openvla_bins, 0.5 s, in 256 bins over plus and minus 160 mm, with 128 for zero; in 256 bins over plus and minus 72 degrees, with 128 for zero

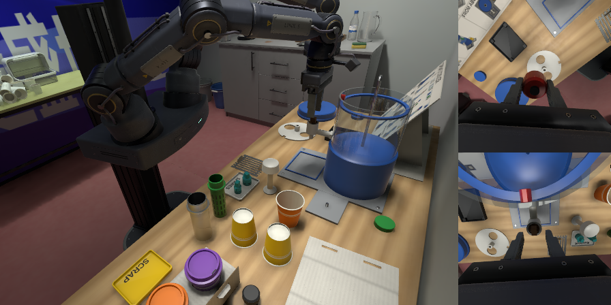R 257 -129 755, 8 83 55, -60 48 -64, 40. L 326 -280 912, 8 83 55, -99 12 -3, 43. Base. Camera 543, -7 -83 -55

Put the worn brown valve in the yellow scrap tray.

130 143 138 128 128 128 59 128 128 128 128 128 128 79 128 128 128
